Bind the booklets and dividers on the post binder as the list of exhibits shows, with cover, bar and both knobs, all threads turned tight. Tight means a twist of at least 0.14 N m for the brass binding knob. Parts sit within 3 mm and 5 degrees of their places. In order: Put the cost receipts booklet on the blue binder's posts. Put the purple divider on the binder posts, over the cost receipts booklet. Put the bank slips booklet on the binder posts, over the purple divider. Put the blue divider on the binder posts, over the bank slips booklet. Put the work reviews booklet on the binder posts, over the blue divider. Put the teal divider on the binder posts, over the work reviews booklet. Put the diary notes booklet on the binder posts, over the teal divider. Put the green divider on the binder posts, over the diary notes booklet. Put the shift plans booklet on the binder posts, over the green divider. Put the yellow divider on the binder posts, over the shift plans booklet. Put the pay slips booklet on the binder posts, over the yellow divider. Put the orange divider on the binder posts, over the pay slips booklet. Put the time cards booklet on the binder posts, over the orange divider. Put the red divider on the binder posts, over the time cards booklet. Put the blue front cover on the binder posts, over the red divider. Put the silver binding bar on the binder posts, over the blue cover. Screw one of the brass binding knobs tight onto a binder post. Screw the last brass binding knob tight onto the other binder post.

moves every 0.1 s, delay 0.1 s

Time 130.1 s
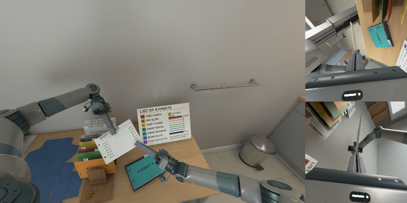C536 R478634346414467538495430429003e605622281 L451628354551559438505570571003e370580324

L501499499500500499517
hold
R501499499
hold
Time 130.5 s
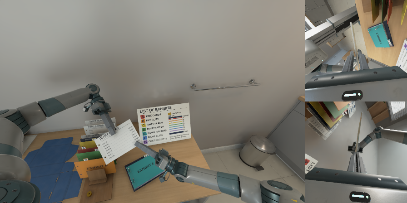C536 R478634346414467539495430429003e605622281 L451628354552559438505570571020e370580324

R502499498 L499497500
R508501495 L491488509
R515505492 L482481518501500501492e505491508
R522514493495500500500 L473486518504500505500
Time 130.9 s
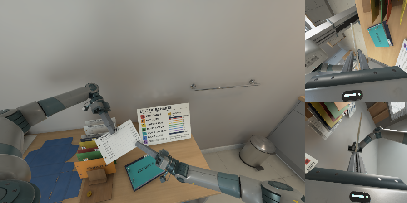C536 R481635345414467539495430429003e606622280 L448625357552559438505570571019e370579325

R525522496488500500500 L469499511508501509500
R528531498482501499500 L465515500512501513500
R530535498478502499500e519495490 L463524493515502515500
R532538498477502499500e520494490 L462529490516502517500
